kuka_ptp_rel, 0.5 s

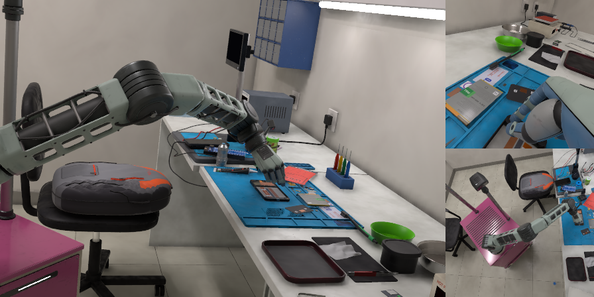R joints -43 57 49 67 92 -78 -34, 717 658 51, 27 41 -87, 83 -56 -1, 0, tips 13 32 105, 14 44 106, 6 36 62, -8 34 55, -18 33 50. Camera 1318 -753 521, -48 84 -25, 85 52 13

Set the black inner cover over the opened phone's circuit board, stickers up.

PTP_REL {A1 5.11, A2 -2.25, A3 0.63, A4 4.70, A5 -0.81, A6 4.65, A7 -2.28}
GRIP(23.3)
SET_thumb({thumb_x 0.0, thumb_y -17.9, thumb_z 0.1})
SET_index({index_x -1.6, index_y 21.7, index_z -0.1})
